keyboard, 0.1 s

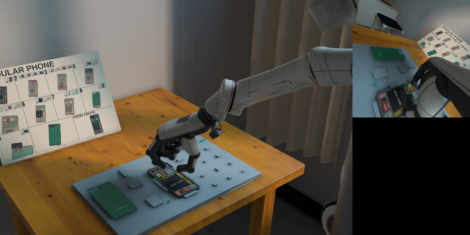R -14 712 1065, -10 99 2, -96 -10 26, 15, tips 24 41 155, 25 93 157, 9 62 105, -14 56 94, -31 55 85. Camera 1511, 0 45 89, 100 0 0

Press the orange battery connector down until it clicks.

> d1 s1 q6 x1
